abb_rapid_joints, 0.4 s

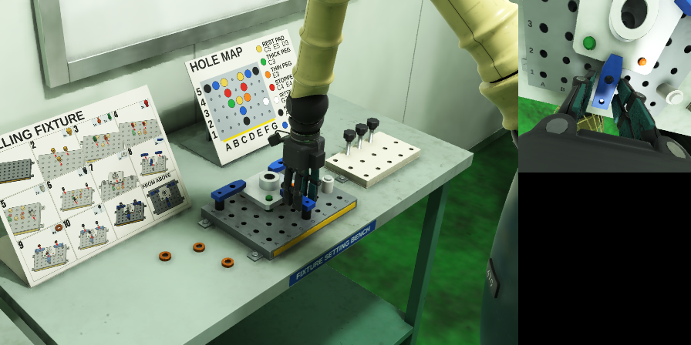R joints 141 15 -29 128 35 -13 -26, 485 -490 75, 0 0 -100, -64 -77 0, 38. Torso joints 700. Camera 488 776 913, 6 -85 -53, -100 -9 3
MoveAbsJ [141.2,14.7,-29.1,128.4,35.0,-13.5,-25.9], vmax, fine, tool0;
g_MoveTo 37.7;
Set_torso [699.9];

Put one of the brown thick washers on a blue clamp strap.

MoveAbsJ [141.5,14.4,-29.3,128.5,35.0,-13.7,-25.8], vmax, fine, tool0;
g_MoveTo 42.6;
